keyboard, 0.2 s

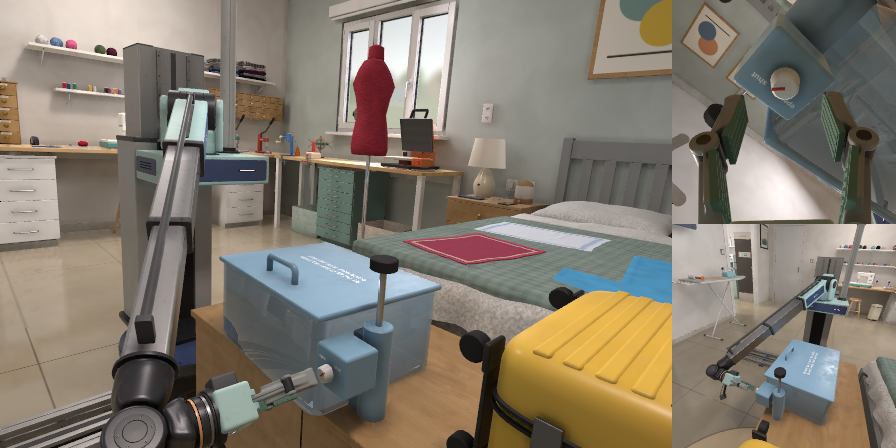R -36 363 562, 79 -1 62, -43 71 56, 56. Camera 475, 1 20 98, 100 -6 0

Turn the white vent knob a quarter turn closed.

> d18 r1 w15
